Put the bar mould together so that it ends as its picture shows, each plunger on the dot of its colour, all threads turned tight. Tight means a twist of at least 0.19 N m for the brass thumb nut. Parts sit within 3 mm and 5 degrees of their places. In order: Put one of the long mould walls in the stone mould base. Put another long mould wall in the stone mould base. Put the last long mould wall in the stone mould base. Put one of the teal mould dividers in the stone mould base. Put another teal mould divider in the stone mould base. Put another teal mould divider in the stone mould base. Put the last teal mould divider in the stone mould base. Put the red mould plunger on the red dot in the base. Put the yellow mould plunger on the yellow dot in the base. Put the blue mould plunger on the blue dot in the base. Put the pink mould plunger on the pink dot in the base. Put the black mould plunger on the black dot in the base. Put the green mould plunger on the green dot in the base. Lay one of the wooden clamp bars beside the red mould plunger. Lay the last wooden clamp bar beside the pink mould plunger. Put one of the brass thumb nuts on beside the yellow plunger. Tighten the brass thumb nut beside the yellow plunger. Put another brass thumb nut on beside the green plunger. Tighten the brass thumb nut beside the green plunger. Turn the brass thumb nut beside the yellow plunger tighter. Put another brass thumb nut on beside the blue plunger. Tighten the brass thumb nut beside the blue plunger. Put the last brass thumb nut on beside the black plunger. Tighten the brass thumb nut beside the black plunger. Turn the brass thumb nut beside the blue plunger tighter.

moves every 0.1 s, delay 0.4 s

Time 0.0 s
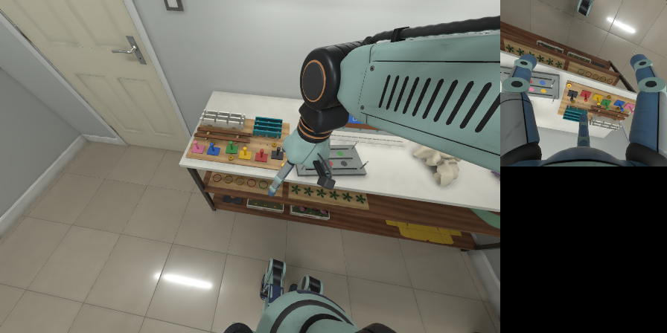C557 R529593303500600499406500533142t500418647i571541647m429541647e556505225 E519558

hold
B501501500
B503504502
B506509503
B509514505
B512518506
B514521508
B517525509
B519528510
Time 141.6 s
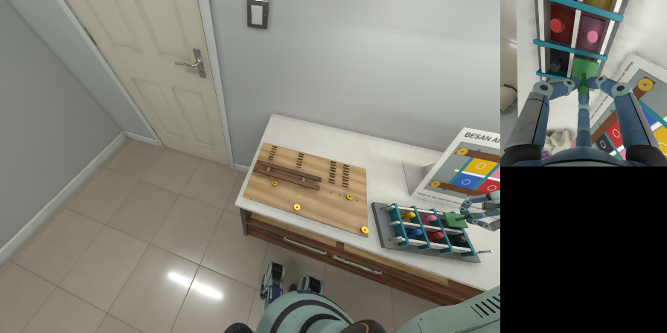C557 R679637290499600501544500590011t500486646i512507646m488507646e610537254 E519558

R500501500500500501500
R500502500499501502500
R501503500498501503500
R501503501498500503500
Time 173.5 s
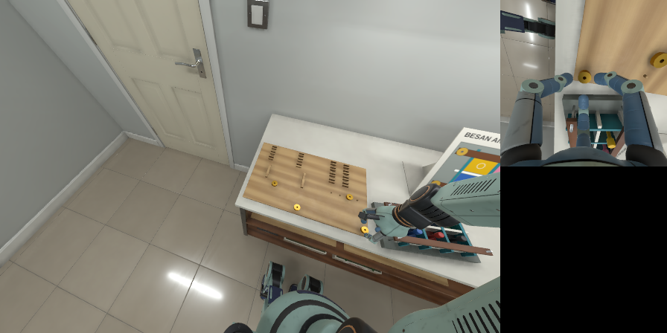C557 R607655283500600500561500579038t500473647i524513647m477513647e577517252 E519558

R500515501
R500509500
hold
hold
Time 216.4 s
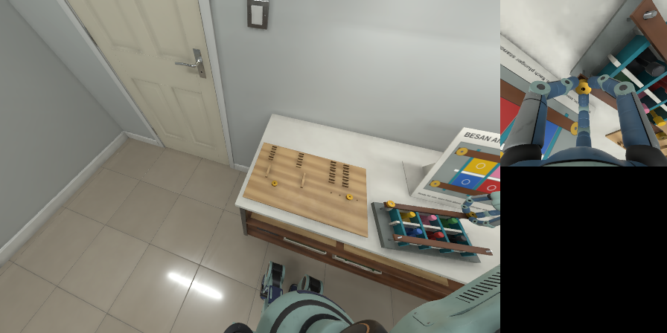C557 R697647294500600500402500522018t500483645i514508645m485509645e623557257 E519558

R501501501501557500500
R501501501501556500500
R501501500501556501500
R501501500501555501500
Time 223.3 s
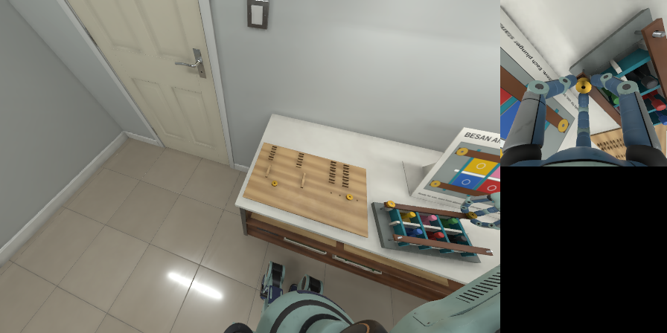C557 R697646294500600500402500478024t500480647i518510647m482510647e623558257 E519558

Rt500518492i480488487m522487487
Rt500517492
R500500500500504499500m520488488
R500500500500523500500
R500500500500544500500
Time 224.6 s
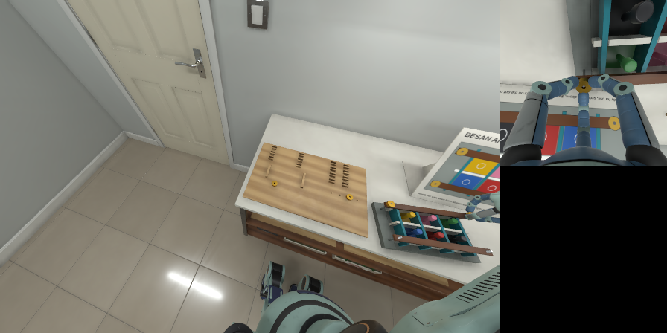C557 R697647294500600500442500581018t500483646i514509646m485509646e623557257 E519558

R500500500501557500500
R500500500501556500500
R500499500501556500500
R500500500501556500500
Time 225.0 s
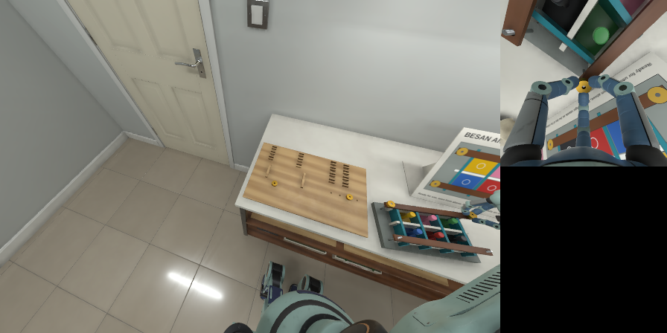C557 R697647294500600500520500598018t500484646i515509646m485509646e623557257 E519558

R500500500500556500500
R500499500500556501500
R500500500501556500500
R500500500501557500500
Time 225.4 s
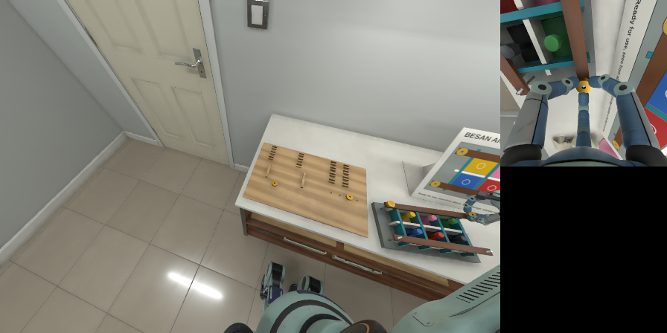C557 R697647294500600500586500551018t500483646i515508646m485509646e623557257 E519558

R500499500501555500500
R501500500500555500500
R500500500500556500500
R500499500500556500500
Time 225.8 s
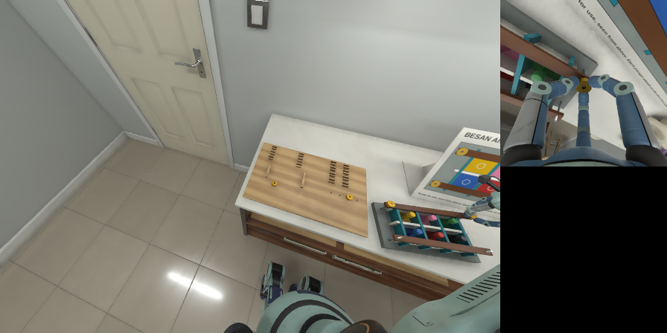C557 R697647294500600500595500469018t500484646i515508646m485509646e623558257 E519558

R500499500500555500500
R500500500500556499500
R500500500501556499500
R500499499501556500500
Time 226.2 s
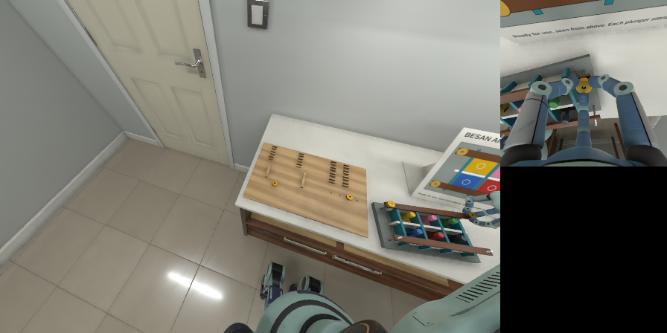C557 R697647294499600500543500410018t500483646i515508646m485509646e623558257 E519558

R500500499500556500500
R500500500500552500500
R500499499500532500500
R500499499500512500500
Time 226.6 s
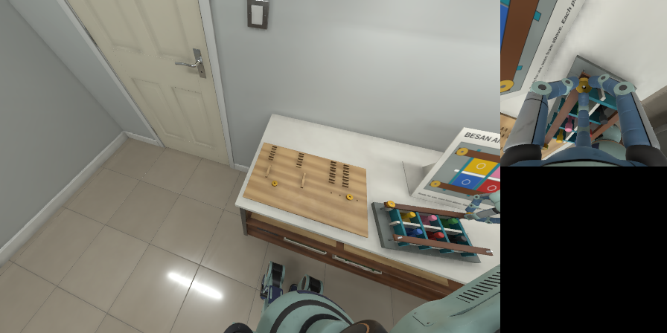C557 R697647294500600500462500408018t500483646i515508646m485508646e623557257 E519558

R500500499500502500500
hold
Rt500517491i479487486m521488487
R500499499500498500500t500506497i492495496m508496496
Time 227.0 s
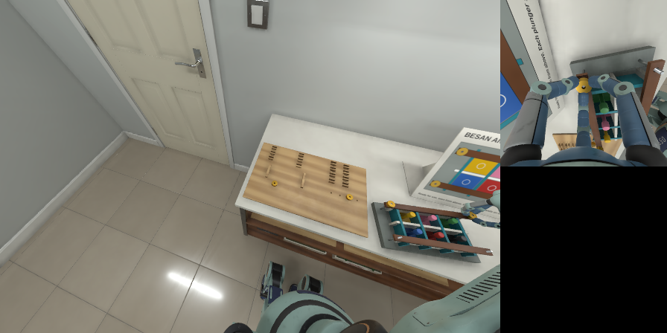C557 R697647294500600500422500438018t500483646i515508646m485508646e623557257 E519558

R500499499500497500500t500499500i501500500m499500500
R501499500500496500500t500497500i503502500m498501500
R501500500500493500500t500496500i504503500m496502500
R500500500500473500500t500494500i506504500m495503500
R500500500499452500500i504503500m496503500
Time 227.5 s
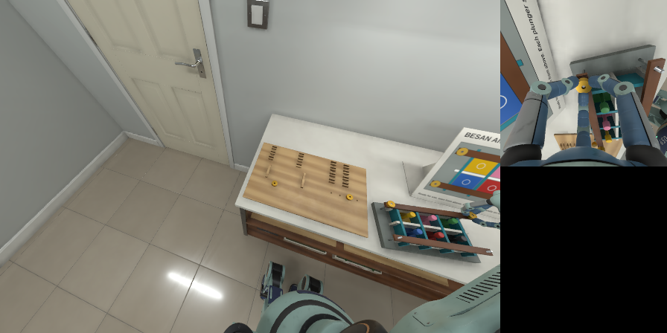C557 R697647294500600500423500437020t500482646i515508646m484509646e623557257 E519558

R500500500499443500500m498502500
R500500500500442500500i501500500
R500500500500440500500
R500500500500440500500
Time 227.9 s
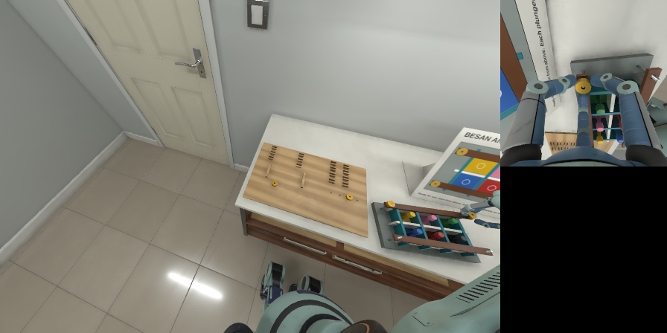C557 R697647294500600500444500417031t500476646i520512646m479511646e623557257 E519558

R500500500499441500500
R500500500499440500500
R500500500500441500500
R500500500500441500500
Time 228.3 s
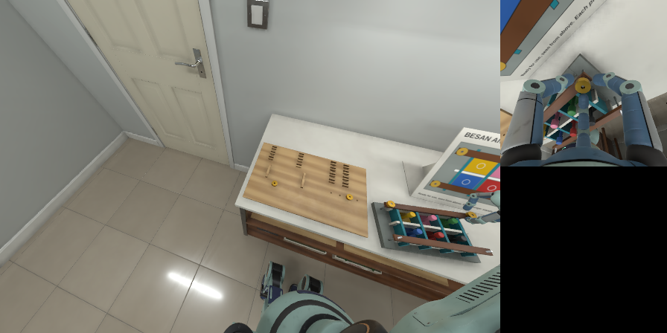C557 R697647294500600500528500404035t500475647i522512646m478513646e623557257 E519558

R500500500499441500500
R500500500499440500500
R500500500500441500500
R500500500500441500500
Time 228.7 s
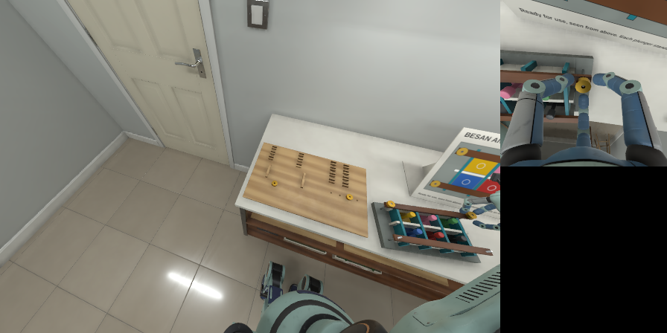C557 R697647294500600500592500461035t500475647i522512646m478513646e623557257 E519558

R500500500499441500500
R500500500499441500500
R500500500499441500500
R500500500499440500500
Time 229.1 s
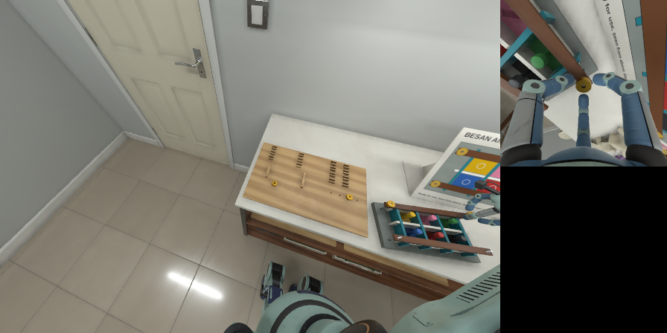C557 R697647294500600500588500548035t500475647i522512646m478513646e623557257 E519558

R500500501500440500500
R500500500500441500500
R500500500499441500500
R500500500499440500500
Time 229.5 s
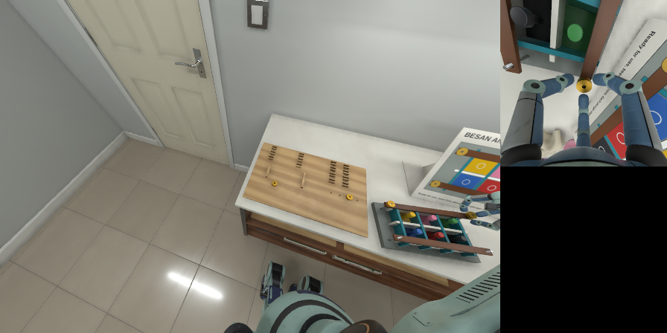C557 R697647294500600500518500598035t500475647i522512646m478513646e623558257 E519558

R500500500500442500500
R500500500500440500500
R500500500500441500500
R500500500499444499500
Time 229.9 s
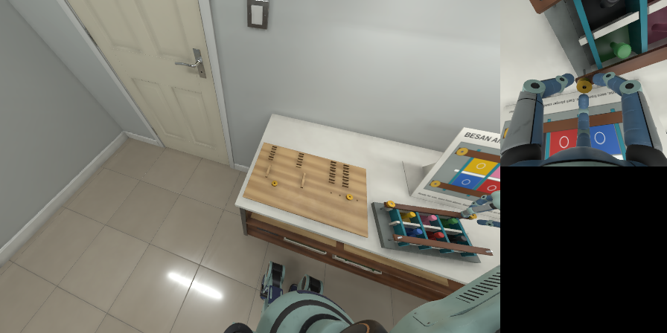C557 R697647294500600500436500577035t500475647i522512646m478513646e623558257 E519558

R500500500500465499500
R499500500500487500500
hold
R500500500500500500500
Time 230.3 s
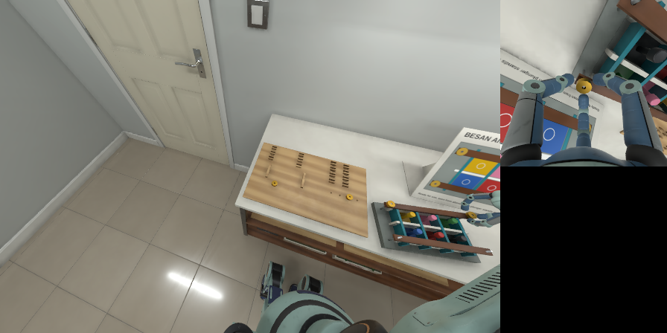C557 R697647294500600500400500499035t500475647i522512646m478513646e623558257 E519558

hold
hold
Rt500505500i496498500m504498500
hold
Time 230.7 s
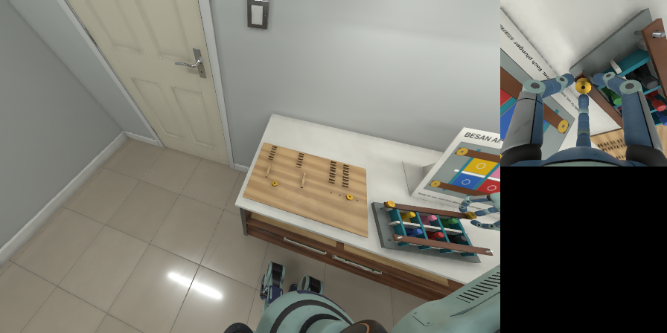C557 R697647294500600500402500478035t500475647i522512646m478513646e623557257 E519558

Rt500505500i496498500m504498500
Rt500505500i496498500m504498500
Rt500505500i496498500m504498500
Rt500501500i496497500m504497500
Rt500504498i495497498m505497498
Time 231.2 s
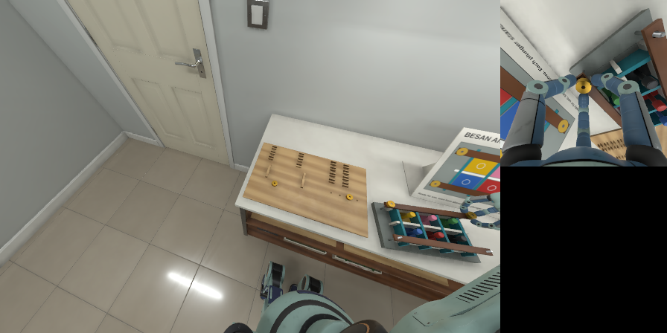C557 R697647294500600500402500478026t500480647i518511647m481511646e623557257 E519558

Rt500513494i484491491m516491491
Rt500522488i475486482m525486482
Rt500523487i472484480m527484480
R500500500500504500500i473486481
R500499500500523500500
R500499500500544500500m526483481
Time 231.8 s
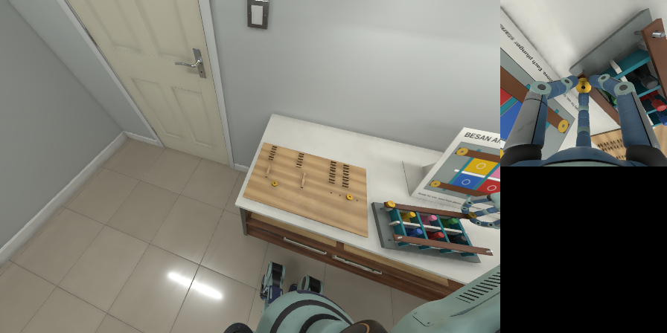C557 R697647294500600500402500478019t500483646i515508646m485509646e623557257 E519558

R500499500500553500500
R500499501501555500500
R500499501501556500500
R500499500501557500500
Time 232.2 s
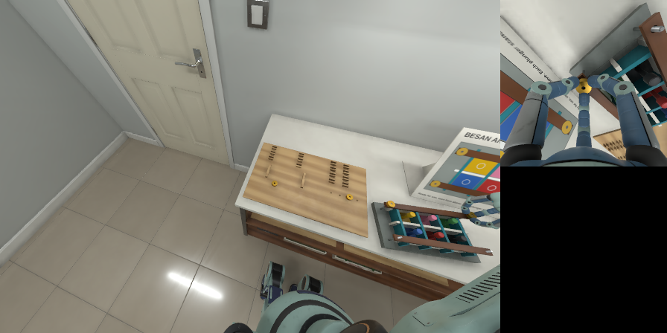C557 R697647294500600500400500501018t500484646i515507646m485510646e623558257 E519558

R500499500500555500500
R501499500500556500500i472488482m525482481
R501499500501557500500
R501499500501555500500
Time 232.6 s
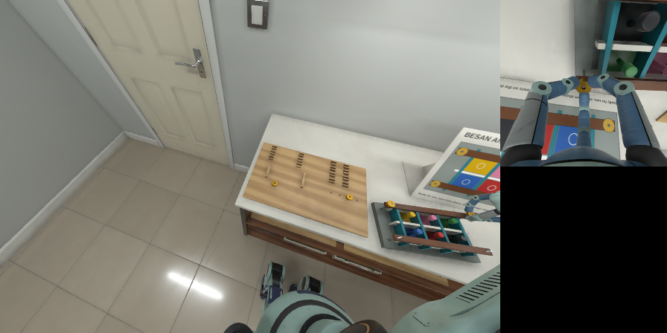C557 R697647294500600500433500574018t500484646i515507646m485510646e623557257 E519558

R501499500501556500500
R501499500500555500500
R501499500500556500500
R501499499501557500500
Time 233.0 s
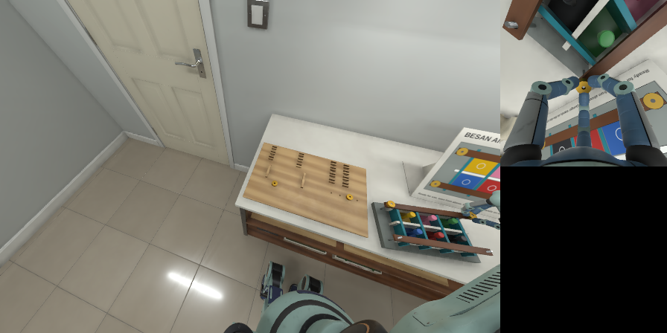C557 R697647294500600500510500599018t500484646i515508646m485509646e623557257 E519558

R501499499501555500500
R501499499501555500500
R501499499500556500500
R501499499500556500500
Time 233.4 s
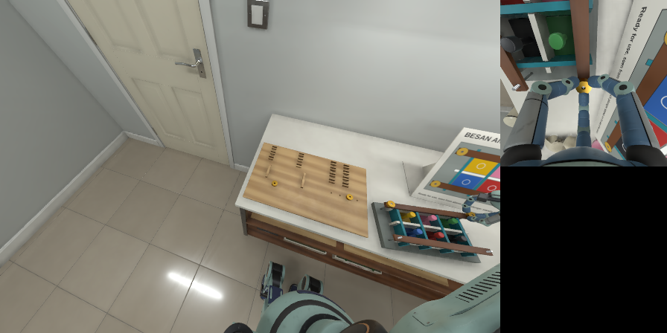C557 R697647294500600500581500559018t500484646i515508646m485509646e623557257 E519558

R501499499500556500500
R500499498501556500500
R500499498501555499500i472489482
R500499499500555500500
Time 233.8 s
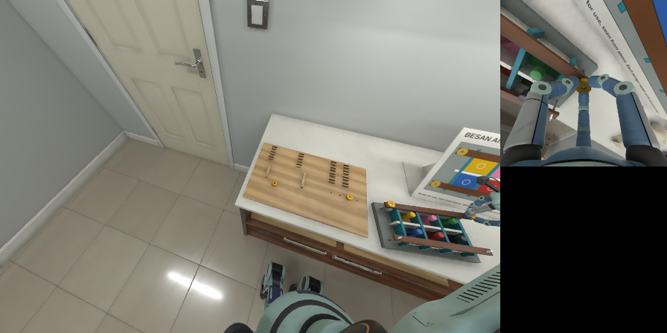C557 R697647294500600500598500480018t500484646i515508646m485509646e623558257 E519558

R500499499500555500500
R500499499500556500500
R499499499500555500500
R499499499500555500500
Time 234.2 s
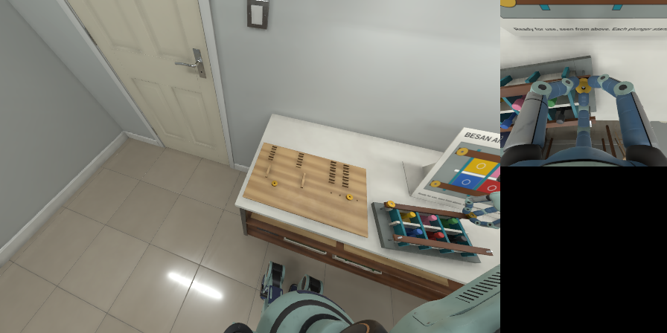C557 R697647294500600500552500415018t500484646i514508646m485509646e623558257 E519558

R499499499501557500500
R499499499501551500500
R499499500500533500500
hold
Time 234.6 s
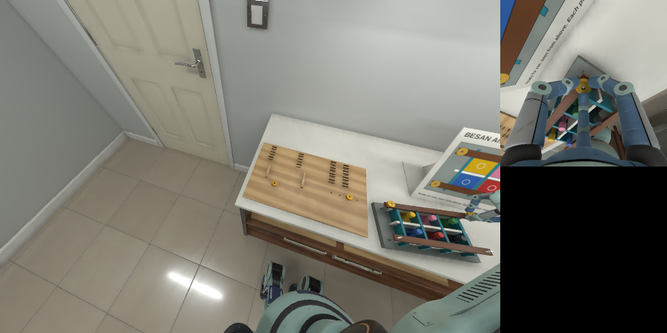C557 R697647294500600500471500404018t500484646i514508646m484509646e623558257 E519558

hold
hold
R499499500500498500500t500511495i485493492m515491492
R499499500500497500500t500501500i499500500m501500500
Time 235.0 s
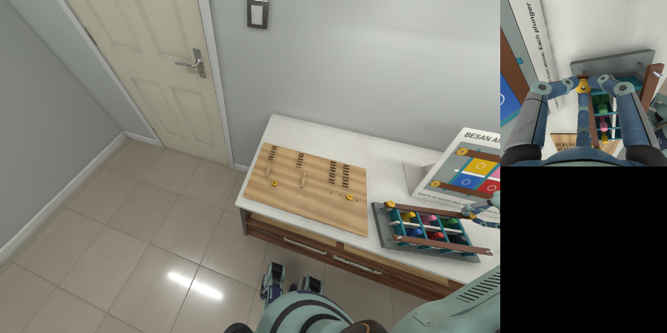C557 R697647294500600500422500437018t500484646i514509646m484509646e623558257 E519558

R499499500500496500500t500498500i502501500m498501500
R499500501500492500500t500496500i503502500m497502500
R499500501500473500500t500494499i505503499m495503499
R500500500499453500500t500494500i506503500m496503500
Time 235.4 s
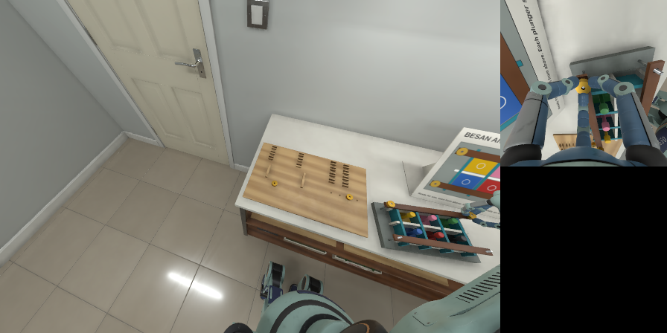C557 R697647294500600500423500436020t500483646i514509646m483509646e623558257 E519558

R500500499499443500500t500496500m498502500
R500501500500441500500i502501501
R500500500500441500500
R500500500500441500500
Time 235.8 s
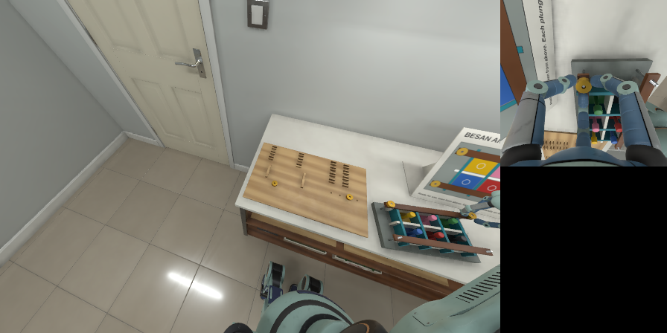C557 R697647294500600500453500412031t500476646i519512646m479512646e623558257 E519558

R500500500499440500500
R500500500499441500500
R500500500500441500500
R501500500500441500500
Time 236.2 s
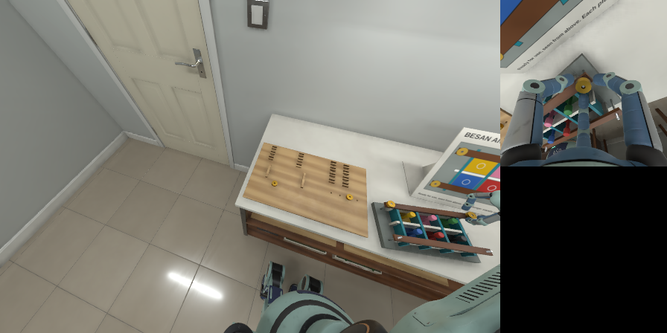C557 R697647294500600500539500408034t500475646i522513647m479512646e623557257 E519558

R500500500499440500500
R500500500499440500500
R500500500500441500500
R500500500500440500500
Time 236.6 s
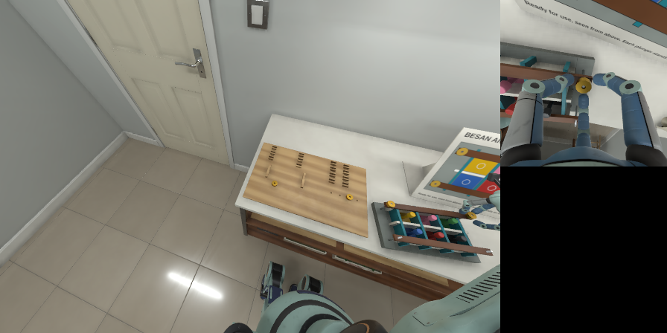C557 R697647294500600500596500471034t500475646i522513647m479512646e623557257 E519558

R500500500499440500500
R500500500499440500500
R500500500499441500500
R500500500499441500500
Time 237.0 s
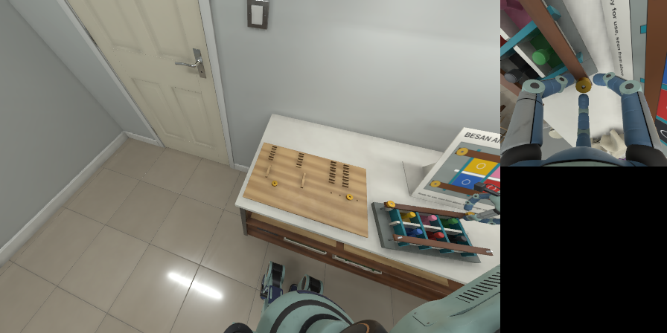C557 R697647294500600500582500557034t500475646i522513647m479512646e623557257 E519558

R500500500500442500500
R500500500500440500500
R500500500499441500500
R500500500499441500500
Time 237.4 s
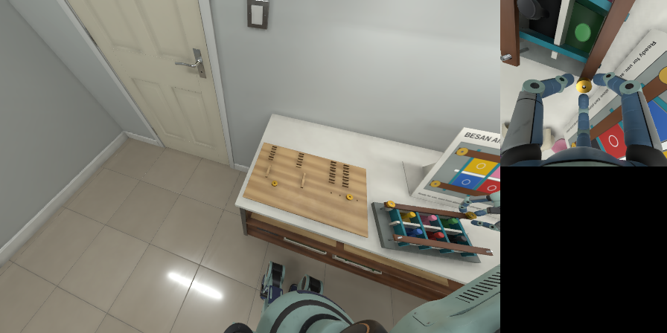C557 R697647294500600500508500600034t500475646i522513647m479512646e623558257 E519558

R500500500500441500500
R500500500500440500500
R500500500500441499500
R500500500499445499500
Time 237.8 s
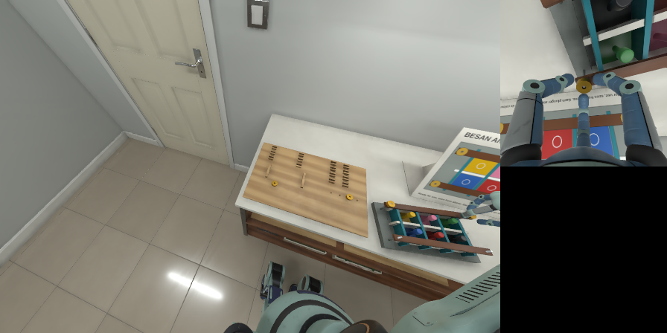C557 R697647294500600500428500569034t500475646i522513647m479512646e623558257 E519558

R500499500499465500500
hold
hold
hold
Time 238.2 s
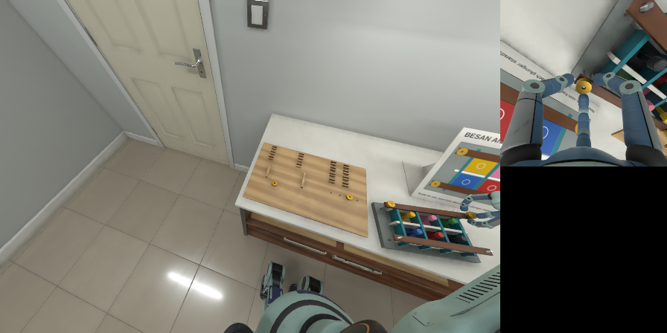C557 R697647294500600500401500490034t500475646i522513647m479512646e623557257 E519558

Rt500504501i495497500m503498501
hold
Rt500505500i495497500m504498500
Rt500506500i495497500m505497500
Rt500506500i495497500m505497500
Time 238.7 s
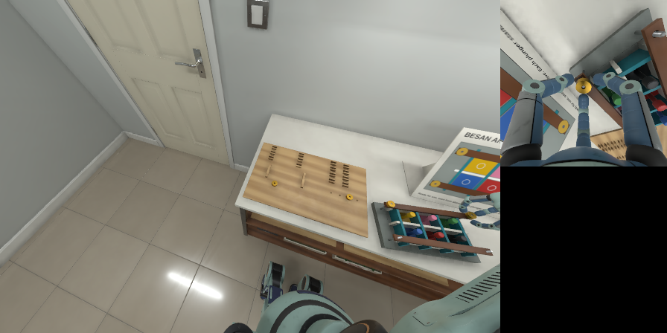C557 R697647294500600500402500479033t500476647i521512647m479512646e623558257 E519558

Rt500503500i497498500m501500500
Rt500509495i488493493m511493493
Rt500517490i478487485m522487486
Rt500523486i471483478m529483479
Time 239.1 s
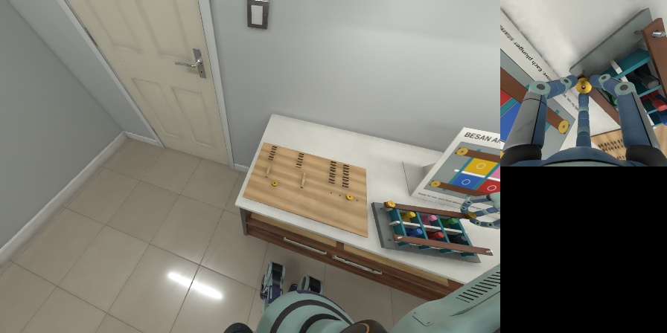C557 R697647294500600500402500479022t500482648i516509648m483510648e623558257 E519558

Rm528485480
R500500500501512500500m528486481
R500499500501534500500
R500499500500549500500
R500499500500556500500
